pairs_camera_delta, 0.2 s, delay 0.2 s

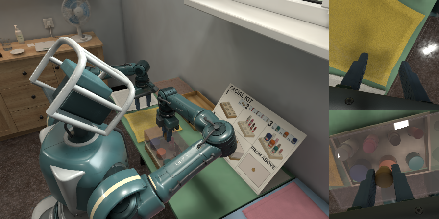R 10 116 1009, -1 81 59, 46 52 -71, 25. L -107 -18 1169, -2 80 59, -82 33 -47, 50. Base. Camera 823, 1 -81 -59

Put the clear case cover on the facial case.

R: position x=-1 y=+3 z=+2 grip=-7 | L: position x=+0 y=+0 z=+0 | base forward=+0 left=+0 turn_left=+0.0
